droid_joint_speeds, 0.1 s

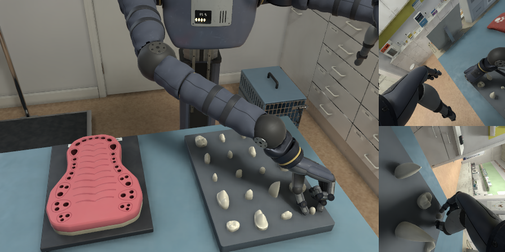R joints 76 -7 -93 44 96 -34 -65, 655 179 40, 50 7 -86, -14 99 0, 11, tips 14 28 125, 15 65 125, 6 44 74, -10 41 66, -21 39 59. L joints 83 55 -51 108 68 -98 43, 545 274 325, 0 0 -100, -100 0 0, 96, tips 15 12 123, 21 -106 124, 4 -106 125, -13 -107 122, -28 -104 102. Torso joints 738. Base. Camera 1133 -159 682, -77 8 -63, 8 100 2

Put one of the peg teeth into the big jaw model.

[0.01, -0.02, 0.02, -0.04, 0.01, -0.02, -0.02, 0.97, 0.000, 0.014, -0.001, 0.005, -0.020, 0.000, 0.000, 0.000, 0.000, 0.000, 0.000, 0.000, 0.000, 0.000, 0.000, 0.00, 0.00, 0.00, 0.00, 0.00, 0.00, 0.00, 0.00, 0.000, 0.000, 0.000, 0.000, 0.000, 0.000, 0.000, 0.000, 0.000, 0.000, 0.000, 0.000, 0.000, 0.000, 0.000, 0.000, 0.000, 0.000, 0.00]
